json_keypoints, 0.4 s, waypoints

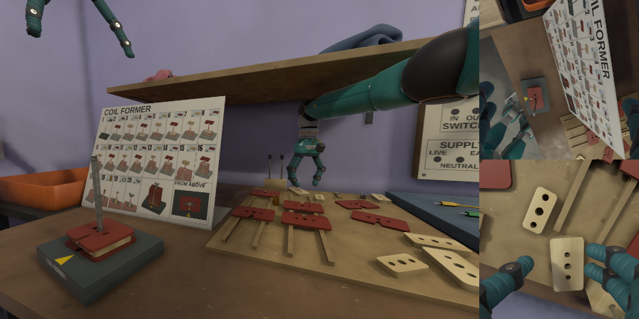R 700 -259 55, -1 3 -100, -9 100 3, 52, tips 0 -35 146, 12 35 146, -12 34 147. L 563 291 400, 14 -5 -99, 75 -64 14, 126, tips 0 75 145, 12 -74 147, -12 -74 147. Base. Head -3 6. Camera 183 -6 182, 99 -6 -10, -6 -100 0
{"right": {"points": [700.3, -262.3, 174.5, 702.7, -295.3, 53.6, 696.3, -223.3, 55.4], "thumb": [0.0, -34.9, 145.6], "index": [11.5, 35.0, 146.4], "middle": [-11.5, 33.7, 146.7]}, "left": {"points": [545.5, 297.6, 518.9, 617.6, 244.7, 410.6, 507.4, 338.3, 389.9], "thumb": [0.0, 75.1, 145.4], "index": [11.5, -74.0, 146.6], "middle": [-11.5, -74.0, 146.6]}, "base": [0.0, 0.0, 0.000], "head": [-0.060, 0.098]}

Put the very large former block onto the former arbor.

{"right": {"points": [700.8, -260.4, 167.4, 703.1, -293.1, 46.5, 696.8, -221.5, 48.3], "thumb": [0.0, -35.4, 145.7], "index": [11.5, 33.6, 146.4], "middle": [-11.5, 34.7, 146.5]}, "left": {"points": [545.8, 297.7, 518.7, 618.0, 244.8, 410.4, 507.7, 338.4, 389.7]}, "base": [0.1, -0.1, 0.000], "head": [-0.061, 0.100]}
